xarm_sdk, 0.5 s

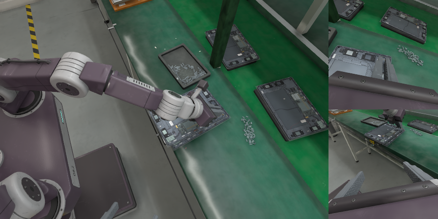R 287 -305 837, 61 57 -55, 75 -63 19, 110. L 671 -109 792, 72 1 -70, 6 -100 5, 7. Camera 377 -373 1456, 16 46 -87, 91 -40 -5
right.set_servo_cartesian([287.1, -305.3, 837.3, 161.3, -54.7, 65.4])
right.set_gripper_position(850)
left.set_servo_cartesian([671.3, -108.9, 792.0, 175.7, -45.5, 6.7])
left.set_gripper_position(55)

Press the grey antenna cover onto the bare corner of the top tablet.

right.set_servo_cartesian([286.8, -305.3, 837.4, 161.1, -54.7, 65.5])
left.set_servo_cartesian([673.4, -115.0, 791.0, 175.7, -45.5, 6.7])
left.set_gripper_position(51)
